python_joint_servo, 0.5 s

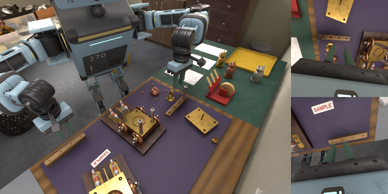R joints 121 63 -86 113 92 -93 32, 474 -318 883, 0 2 -100, 31 -95 -2, 26. L joints 134 42 -94 103 -83 88 -109, 527 186 935, 8 -4 -100, 17 -98 5, 28. Torso joints 339. Base. Camera 929 -213 1399, -62 35 -70, 52 86 -3
right.servo_j([2.115, 1.104, -1.496, 1.970, 1.604, -1.620, 0.552])
right.gripper.move(0.026)
left.servo_j([2.337, 0.725, -1.636, 1.801, -1.446, 1.537, -1.899])
left.gripper.move(0.028)
torso.move(0.339)
base.move(0.000, 0.000, 0.000)

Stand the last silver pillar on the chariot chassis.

right.servo_j([2.116, 1.104, -1.495, 1.969, 1.605, -1.622, 0.552])
left.servo_j([2.313, 0.908, -1.696, 1.867, -1.456, 1.556, -1.749])
